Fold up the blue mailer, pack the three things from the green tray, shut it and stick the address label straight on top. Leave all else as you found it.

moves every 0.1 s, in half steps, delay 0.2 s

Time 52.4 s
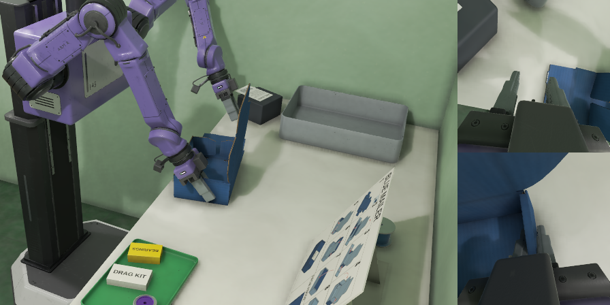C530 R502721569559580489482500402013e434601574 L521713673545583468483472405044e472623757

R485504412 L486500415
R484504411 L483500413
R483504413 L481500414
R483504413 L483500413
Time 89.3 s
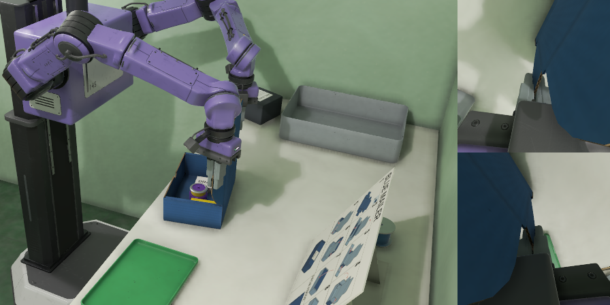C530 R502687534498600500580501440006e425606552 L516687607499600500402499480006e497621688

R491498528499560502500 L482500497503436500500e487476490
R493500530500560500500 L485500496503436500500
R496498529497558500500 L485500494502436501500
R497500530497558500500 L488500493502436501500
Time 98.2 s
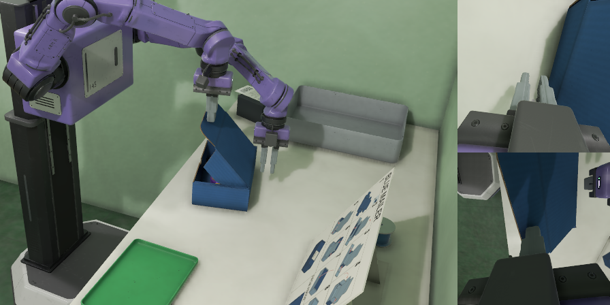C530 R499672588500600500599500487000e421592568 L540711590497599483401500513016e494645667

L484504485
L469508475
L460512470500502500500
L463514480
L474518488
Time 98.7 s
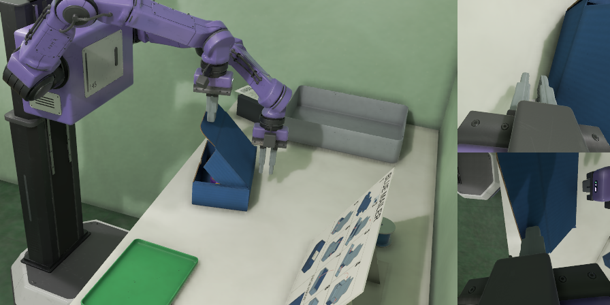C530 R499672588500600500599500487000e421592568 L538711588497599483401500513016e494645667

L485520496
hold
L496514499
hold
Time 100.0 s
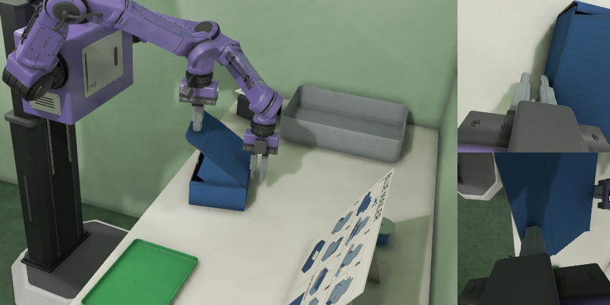C530 R488683589501600500599499486000e416590566 L533714585497599483401500514016e494645666

R470600503
R476598502
R482594501
R489580502
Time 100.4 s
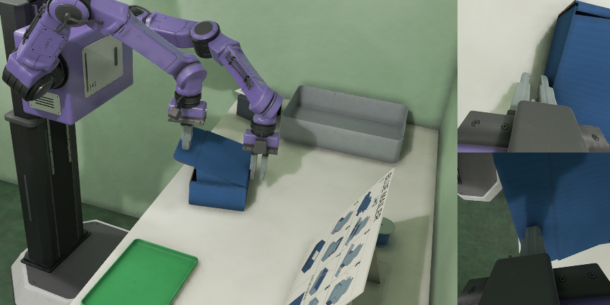C530 R483697590500600500599500486000e419592566 L533715585497599483401500514016e494645666

R497566500
R511552498e536530502
R524544498e536532499
R536536495
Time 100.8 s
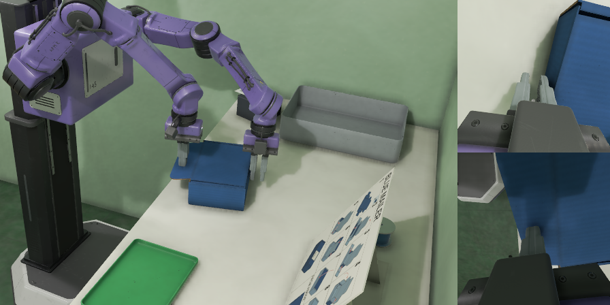C530 R481709590500600500599500486000e425595567 L533715585497599483401500514016e494645666

R544526495
R538518496
hold
hold
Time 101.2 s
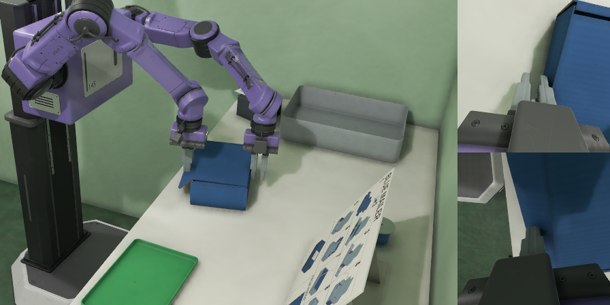C530 R485712589500600500599500486000e429599567 L534714586498599483401501514015e494645666

hold
hold
hold
R514500498
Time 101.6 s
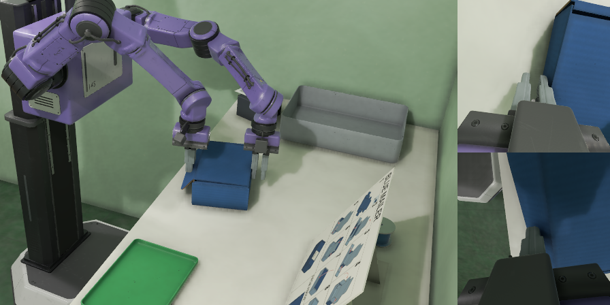C530 R486713589499600500599501486000e430601567 L534714586498599483401501514015e494645666

R511488498
R514476498
R516464499
R517454500
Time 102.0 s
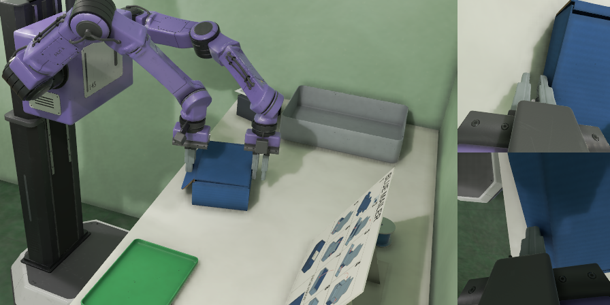C530 R486712589498600500599502486000e430600567 L535715586498599483401500514015e494645666

R520452500
R523456499
R527458497
R527458497
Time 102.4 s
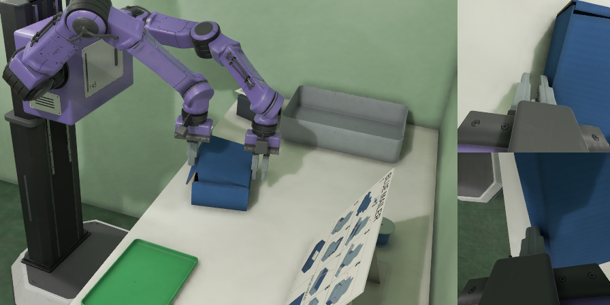C530 R488705589499600500599501486000e427598566 L534715586498599483401500514015e494645666

R527460497
R530466497
R532476497
R528494499 L492502497
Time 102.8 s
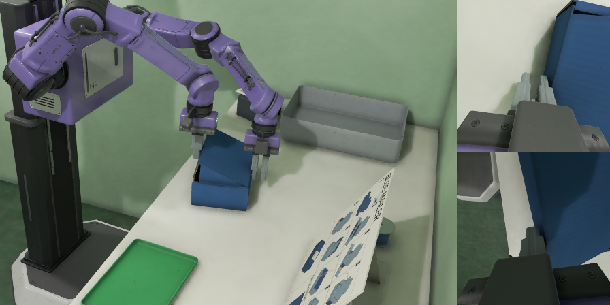C530 R491700588499600500599501486000e426597566 L534715586498599483401500514015e494645666

R516514499
R507528500
R502536501
R500538500
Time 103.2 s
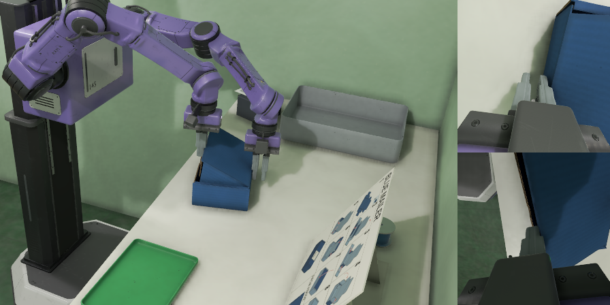C530 R493700588499600500599501486000e427598566 L535715586498599483401501514014e494645666

R497534500
R500524500
hold
R507504500
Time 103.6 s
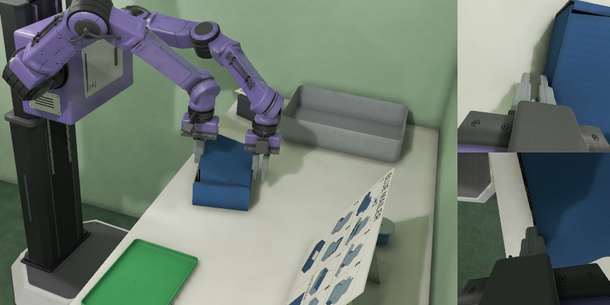C530 R491706588499600500599501486000e429599566 L535715586498599483401501514015e494645666

hold
hold
hold
R490494503
R474486505 L492500497
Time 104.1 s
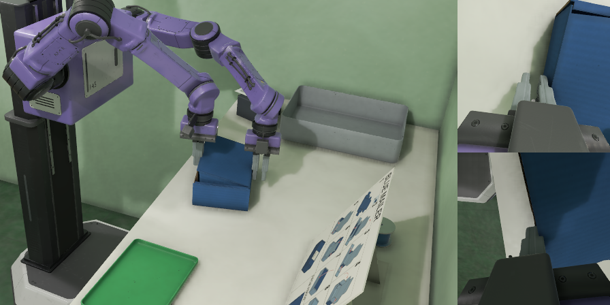C530 R491706588499600500599501486000e429600566 L535715586498599483401500514015e494645666

R474456505 L504490505
R486428502 L517474520
R517416497 L523452542
R544426495 L521436563
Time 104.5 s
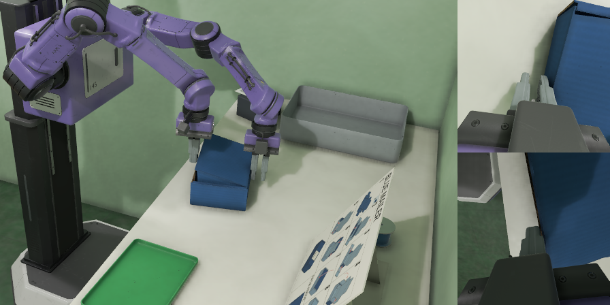C530 R488701589500600500599500486000e424596566 L535714586497599483401500514016e494644667

R573456492 L513422580500498500500e529438596
R587488490 L504416592501496498500
R573522492 L492418601501488496500
R546548495 L482424609502478491500
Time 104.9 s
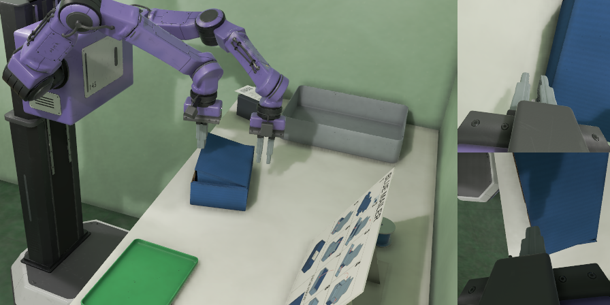C530 R495692588500600500599500486000e424595566 L538704596498598483401500514016e497638675

R522562497 L473436614502462484500
R507564498 L463446617504450478500e474414625
R503546500 L458454621503442475500
R500526500 L455460621503438472500
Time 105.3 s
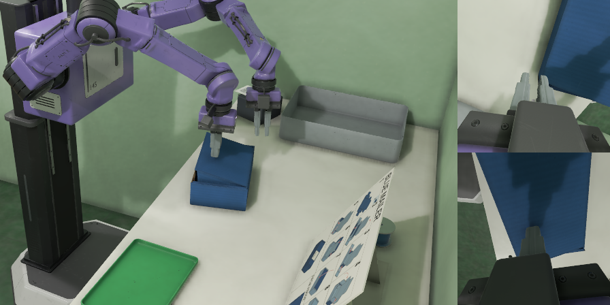C530 R503701587500600500599500486000e433603568 L535691615509598484400509496016e498621700

L457462622503436472500
L457464615502438474500
L470474585501456481500
L481486549503474490500
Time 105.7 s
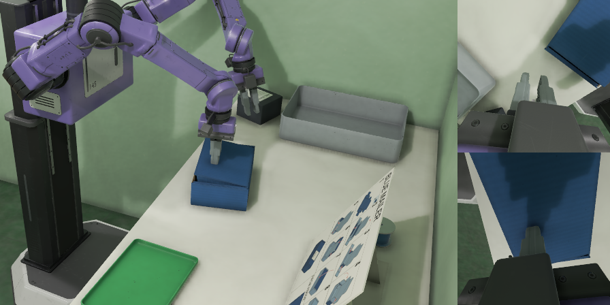C530 R503704587500600500599500486000e434604568 L528685635529595491410524464016e490608717

hold
hold
hold
hold
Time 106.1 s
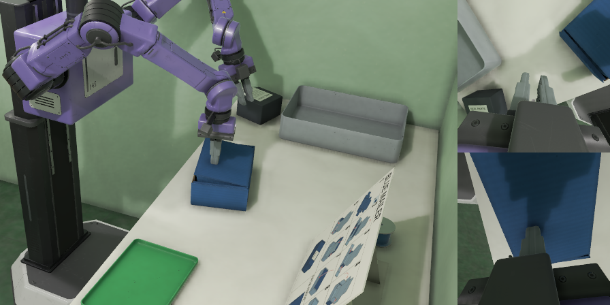C530 R503704587500600500599500486000e434604568 L526683641534594495416528454016e486604720

R500510500
R500518500
R500524500
R501522498
R501520498
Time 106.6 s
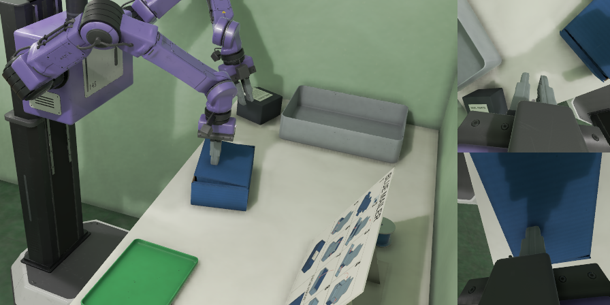C530 R503705587500600500599500486000e435605568 L526683641534594496416528454016e486604720

R501512498
R501486498
R502456491500504497500
R501440461500512490500e461468476
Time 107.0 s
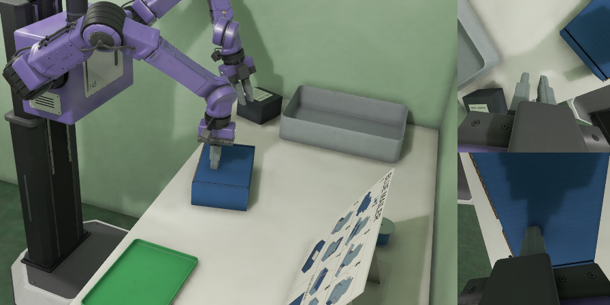C530 R503708587500600500599500486000e436606568 L526683641534594496416528454016e486604720

R502438427500524483500
R501448394501532476500
R504456376501540471500
R505462369501542468500 L501500498
